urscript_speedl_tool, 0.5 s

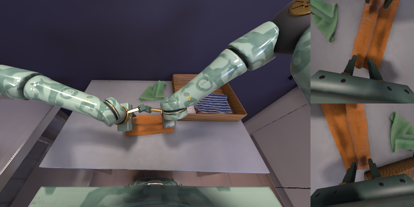R 46 462 266, -6 93 35, -10 -35 93, 35. L -108 462 253, 16 92 36, 9 35 -93, 35. Base. Head 0 52. Camera 1337, 0 79 61, 100 0 0

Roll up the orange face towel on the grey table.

speedl(in_tool([0.001, 0.030, -0.001, 0.55, -0.01, 0.03]), a=5) # right
rq_move(132) # right
speedl(in_tool([0.000, -0.029, -0.002, -0.52, -0.01, -0.11]), a=5) # left
rq_move(130) # left
set_base([0.000, 0.000, 0.000])
set_head([0.00, 0.00])
